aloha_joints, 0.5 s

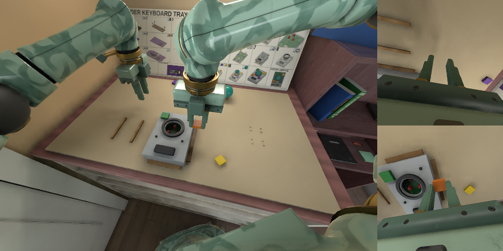R joints 137 32 -108 121 140 -92 137, 425 -108 86, -1 -1 -100, -46 -89 1, 24. L joints 108 6 -79 58 130 -125 -23, 628 36 73, 0 0 -100, 88 -48 0, 28. Torso joints 187. Base. Head -16 51. Camera 210 -21 363, 60 -17 -78, -27 -96 0
[1.881, 0.097, -1.378, 1.013, 2.261, -2.180, -0.396, 0.26, 2.390, 0.556, -1.889, 2.112, 2.448, -1.604, 2.391, 0.22, 0.187, 0.000, 0.000, 0.000, -0.277, 0.893]

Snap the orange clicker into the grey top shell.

[1.881, 0.096, -1.378, 1.013, 2.261, -2.179, -0.395, 0.26, 2.341, 0.198, -1.849, 1.850, 2.461, -1.536, 2.451, 0.00, 0.187, 0.000, 0.000, 0.000, -0.277, 0.893]
